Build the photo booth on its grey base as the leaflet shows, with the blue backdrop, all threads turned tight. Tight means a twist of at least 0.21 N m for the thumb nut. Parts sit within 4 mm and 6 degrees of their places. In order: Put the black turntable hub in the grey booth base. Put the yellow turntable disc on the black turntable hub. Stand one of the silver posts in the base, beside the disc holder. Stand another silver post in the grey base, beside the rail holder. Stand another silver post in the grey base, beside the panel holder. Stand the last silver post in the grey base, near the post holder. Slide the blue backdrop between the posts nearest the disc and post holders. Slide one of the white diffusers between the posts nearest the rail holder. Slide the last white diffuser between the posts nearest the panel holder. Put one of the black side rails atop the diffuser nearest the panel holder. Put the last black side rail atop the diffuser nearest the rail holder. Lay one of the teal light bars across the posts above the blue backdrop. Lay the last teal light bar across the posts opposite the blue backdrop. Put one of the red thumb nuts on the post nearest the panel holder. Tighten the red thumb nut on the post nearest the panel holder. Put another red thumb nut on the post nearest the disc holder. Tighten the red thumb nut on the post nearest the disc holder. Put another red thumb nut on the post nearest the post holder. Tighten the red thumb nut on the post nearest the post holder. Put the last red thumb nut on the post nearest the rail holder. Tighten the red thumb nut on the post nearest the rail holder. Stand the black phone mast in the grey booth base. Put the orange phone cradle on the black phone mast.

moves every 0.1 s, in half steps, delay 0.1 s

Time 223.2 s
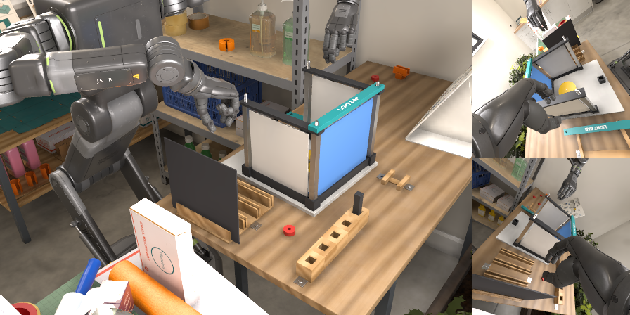C534 R484635487508600505576491564023t515528625i524566626m507566626r490540566l478539559e388588453 L562637577500600499547501588036t515479624i523428626m506428625r490460566l479461559e521595649

L496534544502536500500
L496556542502526500500
L497582540
L498602530
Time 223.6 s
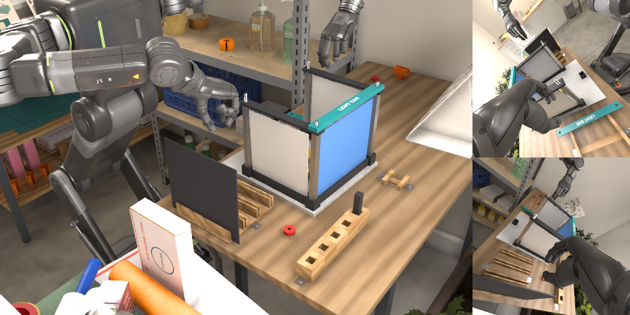C534 R484636487508600505576491564023t515528625i524566626m507566626r490540566l478539559e388588453 L562646585500600500565500576036t515479624i523428626m506428625r490460566l479461559e521597649

L498612516500500498500
L497614504e503528492
L496616499
L498608500
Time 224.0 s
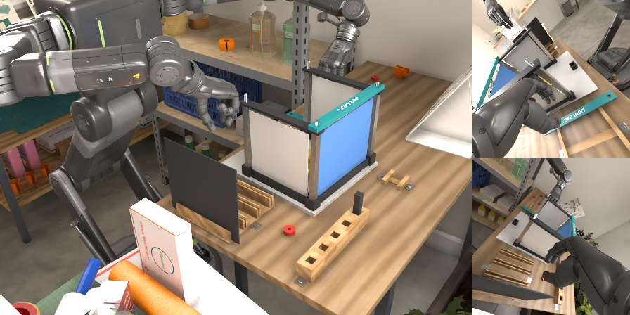C534 R484636487508600505576491564023t515528625i524566626m507566626r490540566l478539559e388588453 L562669588500600500565500576036t515479624i523428626m506428625r490460566l479461559e521603650

L498598500
L498580500
L496560499
L498534500
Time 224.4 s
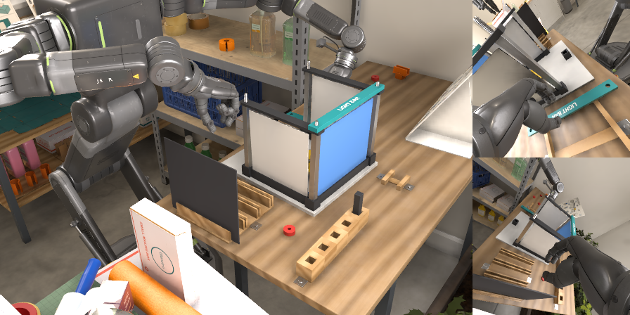C534 R484636487508600505576491564023t515528625i524566626m507566626r490540566l478539559e387588453 L562687588500600500565500576036t515479624i523428626m506428625r490460566l479461559e522611646

L496514499
hold
hold
hold
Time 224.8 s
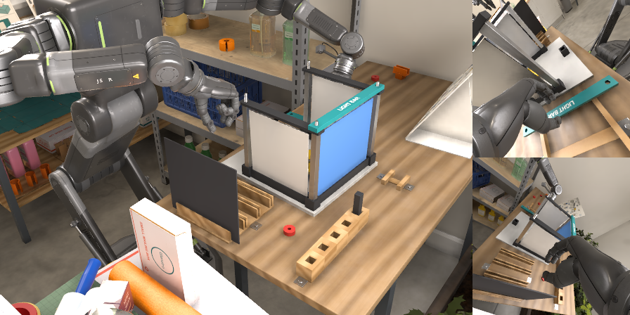C534 R484636487508600505576491564023t515528625i524566626m507566626r490540566l478539559e387588453 L561691588500600500565500576036t515479624i523428626m506428625r490460566l479461559e522613644

L498500500
L498510500
L496522497e506504485
L494530497500502502500e505510480
L496532497t500497500i500504500m500503500
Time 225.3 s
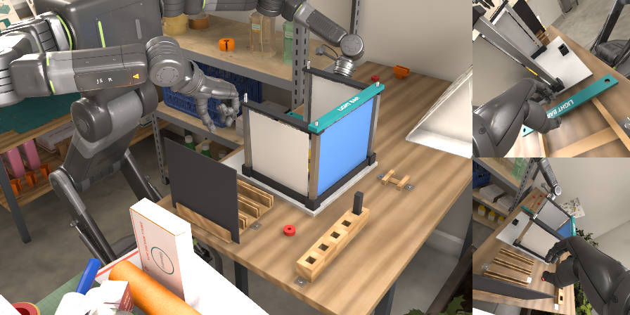C534 R484636487508600505576491564023t515528625i524566626m507566626r490540566l478539559e388588453 L561693588500600500565500576036t515479624i523428626m506428625r490460566l479461559e522613643

L496532497t500494500i500506500m500505500
L496526497i500507500m500505500
L496514497t500495500i500507500m500505500
L496504501t500495500i500507500m500505500
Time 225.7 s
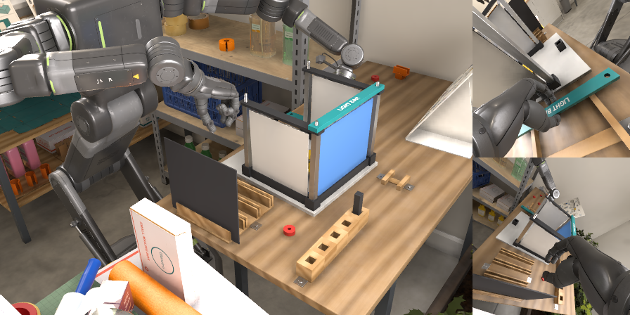C534 R484636487508600505576491564023t515528625i524566626m507566626r490540566l478539559e388588453 L561700588499600500566501575026t515474625i523433626m506432625r490460566l479461559e523617640

Lt500501500i500502500m500506500
Lt500495499i500505499m500502499
Lt501483495i499509497m500506497r500500498l500500498
Lt503472490i498513495m499510495r500500497
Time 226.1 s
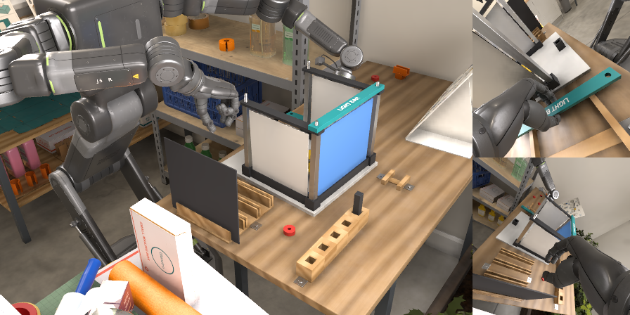C534 R484636487508600505576491564023t515528625i524566626m507566626r490540566l478539559e387588453 L561701588500600500566501575023t515475625i524437626m506437626r490460566l479461559e523617640

Lt503470488i498515494m499512494r500500497l501500497
Lt503471489i498516494m499513494r500500497
Lr500500497l501499498
Lr500500497l500500498
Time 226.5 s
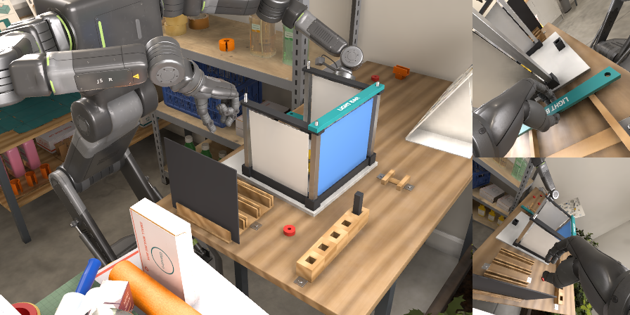C534 R484636487508600505576491564023t515528625i524566626m507566626r490540566l478539559e388588453 L561701588499600500566501576020t515472624i524437626m506437625r490460562l479461556e523617640

Lr500500497l500500498
hold
Lr500499497l500499498
L498482500
L498456500
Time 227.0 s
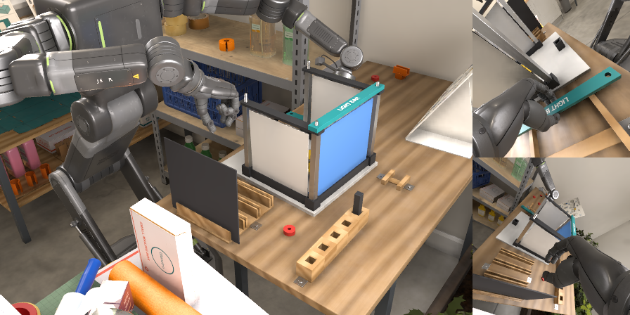C534 R484636487508600505576491564023t515528625i524566626m507566626r490540566l478539559e388588453 L561701588499600500566501576020t515472624i524437626m506437625r490460559l479460553e523617640

L498426498r500499499l500499499
L498402500
L498388500e496452528
L498382500r499499499l500499499e497454524
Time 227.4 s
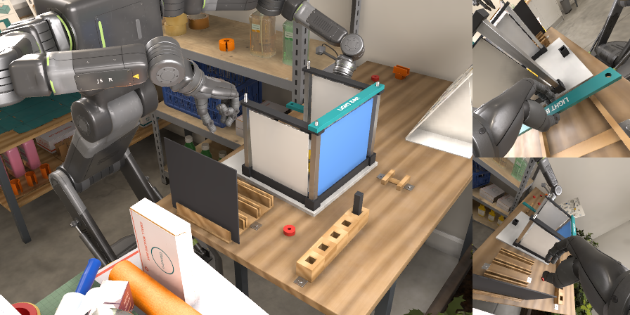C534 R484636487508600505576491564023t515528625i524566626m507566626r490540566l478539559e387588453 L561689588500600500566500575020t515472624i525437626m506437625r490458557l478459552e522612645

L496384499e498458518
L498384500e496464516
L498384500e496464512
L498384500
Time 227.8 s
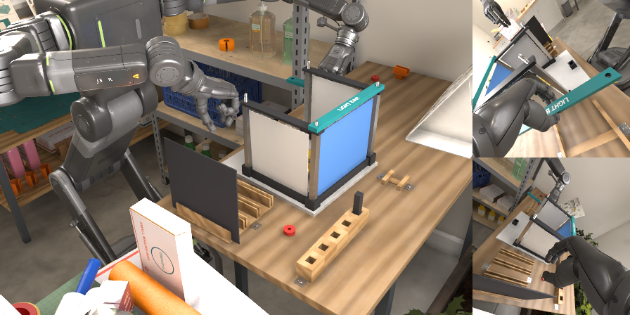C534 R484635487508600505576491564023t515528625i524566626m507566626r490540566l478539559e387588453 L561666588500600500566500576020t515472624i525437626m506437625r490457556l478458551e521603650

L499382494
L500384486
L504394472502498500500
L509410461502492500500e511466463
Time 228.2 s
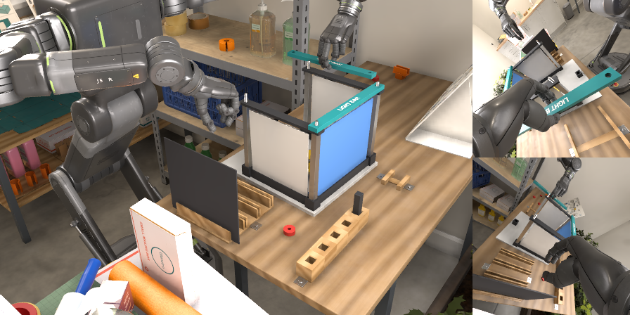C534 R484635487508600505576491564023t515528625i524566626m507566626r490540566l478539559e388588453 L561644587500600499565501576020t515472624i525437626m506437625r490457556l478458551e521597650

L513432451500482500500t504471489i497517494e511472465
L513448449500470500500e505476476
L513464447500462500500
L514472443500460500500
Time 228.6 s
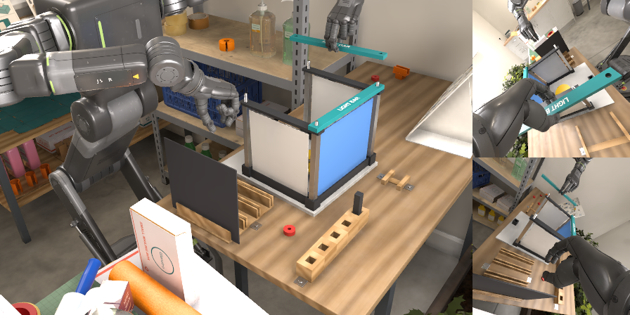C534 R484636487508600505576491564023t515528625i524566626m507566626r490540566l478539559e388588453 L564630578499600500556500583020t515472624i525437626m506437625r490457556l478458551e522591644

L517476434500462500500
L520482428500462498500
L520486424500462498500
L520488424500460498500
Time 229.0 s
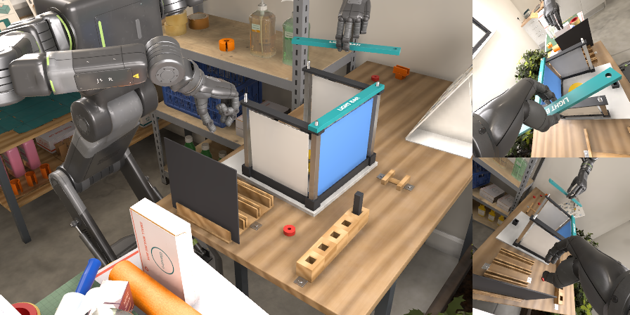C534 R484636487508600505576491564023t515528625i524566626m507566626r490540566l478539559e388588453 L568625566499600500533500594020t515472624i525437626m506437625r490457556l478458551e524589638

L520486424500460500500e504480456
L520486424498460500500
L518486428498462498500
L517490434500466498500
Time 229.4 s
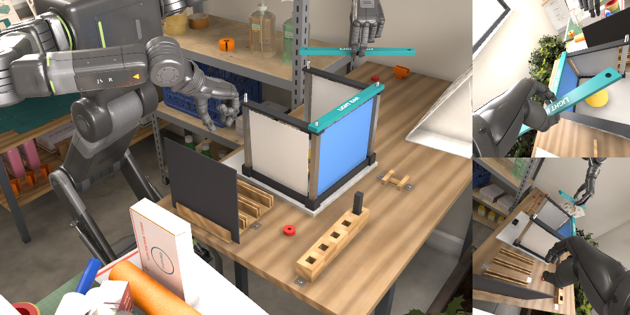C534 R484636487508600505576491564023t515528625i524566626m507566626r490540566l478539559e387588453 L573623550499600500506500600020t515472624i525437626m506437625r490457556l478458551e525586629

L514490443500472498500
L510492457500478498500
L505494474500486498500
L501494490
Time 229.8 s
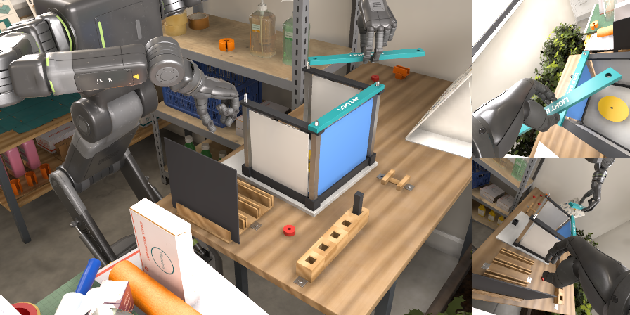C534 R484636487508600505576491564023t515528625i524566626m507566626r490540566l478539559e387588453 L576622539499600501486499599020t515472624i525437626m506437625r490457556l478458551e525584621

Lt505471489i496517494m500512495
L498496502498500500500
hold
B500500501
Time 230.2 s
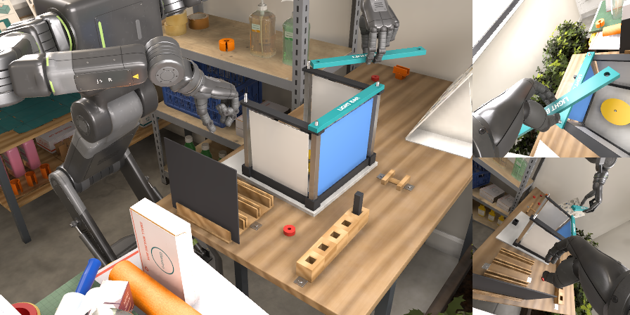C534 R484636487508600505576491564023t515528625i524566626m507566626r490540566l478539559e387588453 L577622537500600500483500599020t516472624i523437626m507437625r490457556l478458551e525583620

B500500510
B499500527
B499499546
B499499558
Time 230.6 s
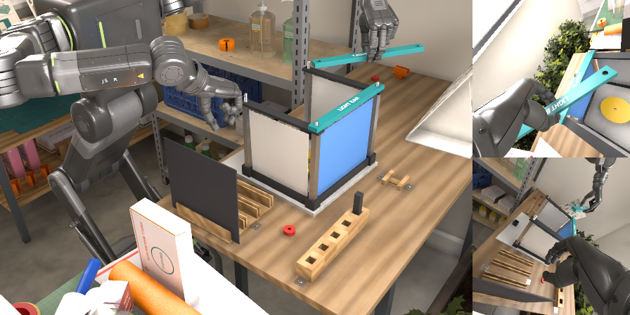C534 R487636489508600505574491567023t515528625i524566626m507566626r490540566l478539559e391588452 L578622543500600500480500598020t517472624i523437626m507437625r490457556l478458551e524583624

B499500560
B498500556
B498500544
B499500525
